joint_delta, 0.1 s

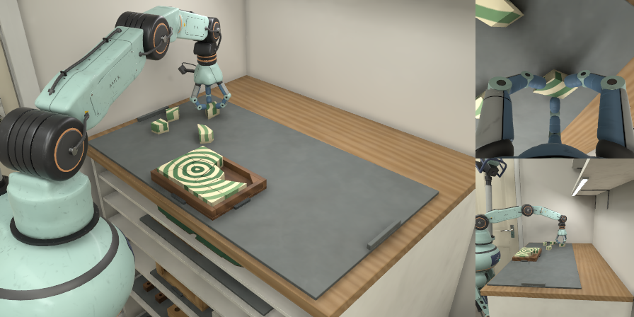R joints -26 66 39 -3 70 33, 627 301 916, 1 0 -100, 99 -11 1, 35, tips 0 -23 133, 23 11 133, -23 14 133. Torso joints 313. Base. Camera -273 -810 1592, 57 63 -52, 73 -68 -3

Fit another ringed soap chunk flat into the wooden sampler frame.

R500492501500506499485t500507496i488496494m513492493
